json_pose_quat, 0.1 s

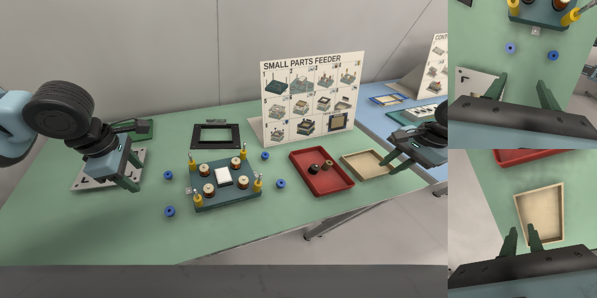R 455 -514 939, 0 0 -100, 97 25 0, 23. L 394 227 988, 3 -12 -99, -98 -20 -1, 62. Base. Head 0 49. Camera 179 0 1337, 66 0 -75, 0 -100 0
{"right": {"position": [0.455, -0.514, 0.939], "rotation": [0.000, -0.611, -0.792, -0.002], "gripper": 0.023}, "left": {"position": [0.394, 0.227, 0.988], "rotation": [0.035, 0.774, -0.630, 0.049], "gripper": 0.062}, "base": [0.000, 0.000, 0.000], "head": [-0.001, 0.848]}

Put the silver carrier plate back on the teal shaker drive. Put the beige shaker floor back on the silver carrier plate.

{"right": {"position": [0.455, -0.516, 0.935], "rotation": [-0.002, -0.611, -0.791, -0.001]}, "left": {"position": [0.409, 0.276, 0.976], "rotation": [0.022, 0.769, -0.638, 0.032]}}
